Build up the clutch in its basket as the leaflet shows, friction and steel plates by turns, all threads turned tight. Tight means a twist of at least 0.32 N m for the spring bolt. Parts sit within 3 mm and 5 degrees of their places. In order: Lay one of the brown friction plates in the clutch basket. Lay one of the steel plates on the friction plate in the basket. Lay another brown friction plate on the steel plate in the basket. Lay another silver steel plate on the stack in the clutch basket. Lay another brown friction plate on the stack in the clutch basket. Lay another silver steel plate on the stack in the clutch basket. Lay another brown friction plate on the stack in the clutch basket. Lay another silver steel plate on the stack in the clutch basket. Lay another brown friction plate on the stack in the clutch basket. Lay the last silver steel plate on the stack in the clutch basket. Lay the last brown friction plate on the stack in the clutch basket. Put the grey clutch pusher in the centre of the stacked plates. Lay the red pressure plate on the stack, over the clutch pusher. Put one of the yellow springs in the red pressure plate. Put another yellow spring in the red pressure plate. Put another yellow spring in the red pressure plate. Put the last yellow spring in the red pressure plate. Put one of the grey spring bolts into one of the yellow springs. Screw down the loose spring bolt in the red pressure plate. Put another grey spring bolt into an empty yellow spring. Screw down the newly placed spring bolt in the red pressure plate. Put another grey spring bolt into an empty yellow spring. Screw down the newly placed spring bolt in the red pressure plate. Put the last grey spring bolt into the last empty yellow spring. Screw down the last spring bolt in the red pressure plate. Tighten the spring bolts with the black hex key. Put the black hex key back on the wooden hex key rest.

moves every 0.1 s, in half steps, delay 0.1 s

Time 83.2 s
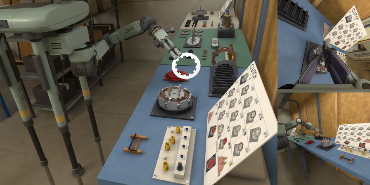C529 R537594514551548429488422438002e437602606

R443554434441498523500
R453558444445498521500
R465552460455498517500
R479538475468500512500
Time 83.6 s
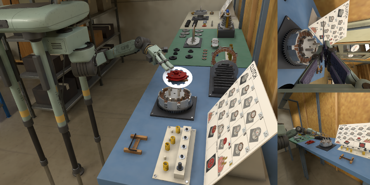C529 R527606501547523415501403474002e428626603

R487526486479500508500
R495514496490500506500
R499504498497500502500
hold
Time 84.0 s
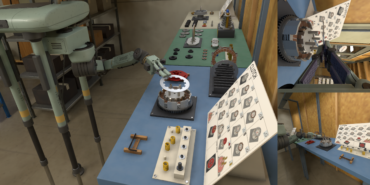C529 R524610499547514413507401488002e426633600

hold
hold
hold
R500510500
R500522500
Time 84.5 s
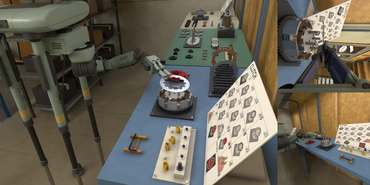C529 R524610499547514413507401487002e425633600

R500538500
R500548500
R500544500500498500500
R500536500
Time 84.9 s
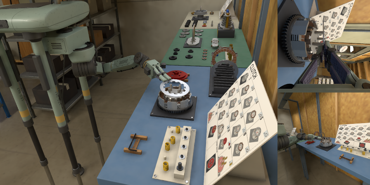C529 R524620499547514413507401488002e422639597

R500522500500500500500
R500512500
hold
hold
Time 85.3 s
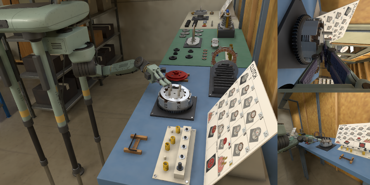C529 R524623499547514413507401488002e421641596

hold
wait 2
R500498500
hold
hold
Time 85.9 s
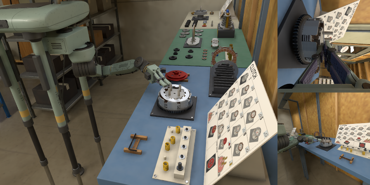C529 R524623499547514413507401488002e421641596

hold
R500498500500500500510
R500496500
R500496500500500500505
R498498501
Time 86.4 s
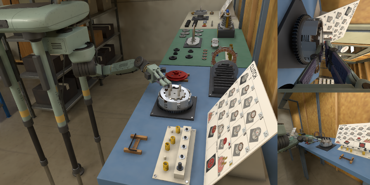C529 R524622499547514413507401488014e421640596

R496500509
R491496517
R488494523
R487496521
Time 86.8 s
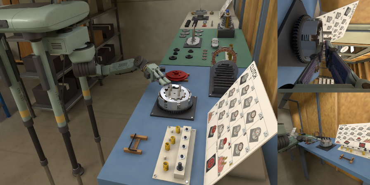C529 R523622501547514413507401487007e418641596

R492498514
hold
hold
hold
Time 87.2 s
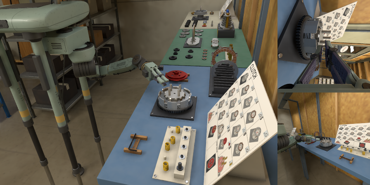C529 R522621503547514413507401487007e416641596

hold
R499490503
R498480508
R504468519503498498500
R514460531509498495500
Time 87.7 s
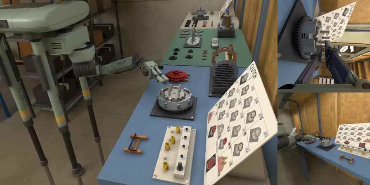C529 R522619505547514413507401487007e417639597

R533460545517496490500
R555468558526494485500
R577478573537492481500
R590486579542492478505e553440520
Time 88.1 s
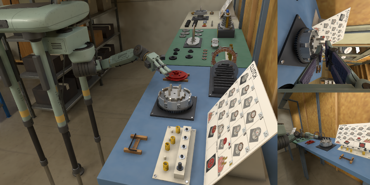C529 R533611517553526419498405468007e423627602

R596492581544492477500
R597494580545494478503
R597492583548496479500
R597492583549496481500
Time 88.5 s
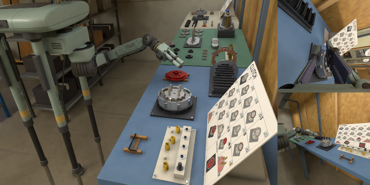C529 R550609532559540430487419442010e436615605

R598494584550496482500
R598494584549498485500
R598494584550500487500
R598494584551502489500
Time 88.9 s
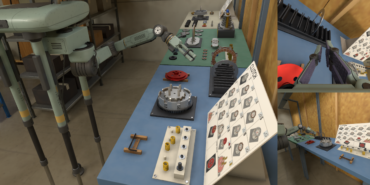C529 R570607550565555447479446418010e449601604

R599494586554504489503
R595494584552504493500
R585494575548502495500
R572496564542502496500
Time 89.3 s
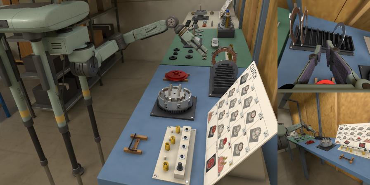C529 R590605568567567467473481406013e465590597

R553498548530502496500
R535500533520502498500
R515504517511500498500
hold
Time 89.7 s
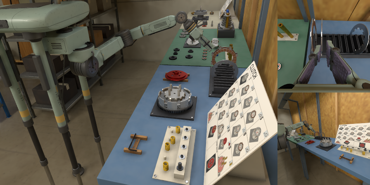C529 R600604576567571479471499404013e472586592

hold
R500500500
R502502499
R506506499
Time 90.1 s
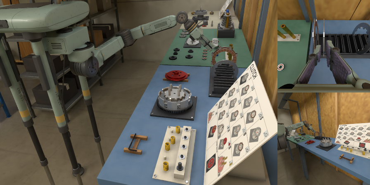C529 R600605577568571480471500404013e472586592

R514514496
R524526493
R529532490
R526528489500498500500
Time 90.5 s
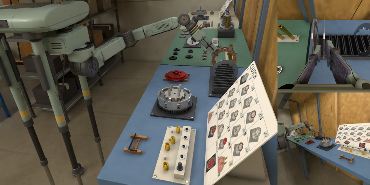C529 R605610575567571479471500404013e476588590

R518518494
R508508498
hold
R500500500
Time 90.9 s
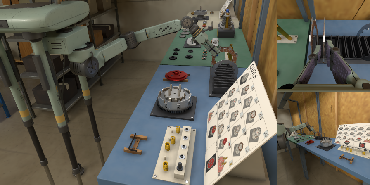C529 R607612575568571480472500404013e478589589

R500500500500500500487
hold
hold
hold
hold
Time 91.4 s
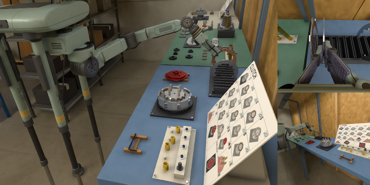C529 R607612575568571480472500404003e478589589

hold
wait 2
R500492500
R498482501
R494464501
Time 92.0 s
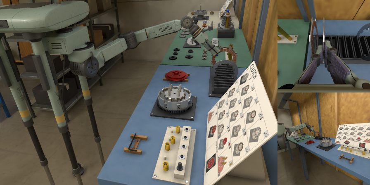C529 R607611575568571480472500404002e478588589

R484452505
R463444512
R440446521
R415448529497500499500
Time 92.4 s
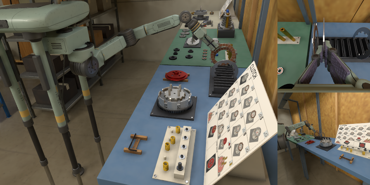C529 R602601576568571480472500404002e472583592

R398454532492500502500
R394462525485502506500
R398468511477502509500
R406478481469500511500
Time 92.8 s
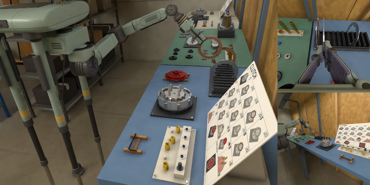C529 R581592581567571476472493404002e454582601

R417486449462498515500
R428496417459500517500
R432500396455500517500
R434504386455500517500
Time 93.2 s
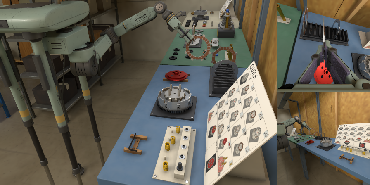C529 R564589569561568458476466409002e444587604

R433506381455498517500
R436510387456498516500
R435514385455500517500
R437520388456500516500
